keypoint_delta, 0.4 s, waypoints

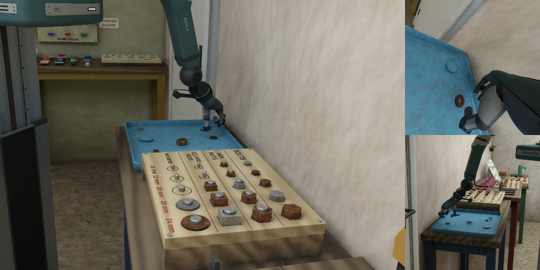R 66 449 1386, 16 98 -14, 63 1 78, 23, tips 17 20 106, 17 73 107, 7 44 74. Base. Camera 486, 1 32 95, 100 -5 0

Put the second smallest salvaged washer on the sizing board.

R499538503497500499503499506t499500500i500500500m500500500 B500500500
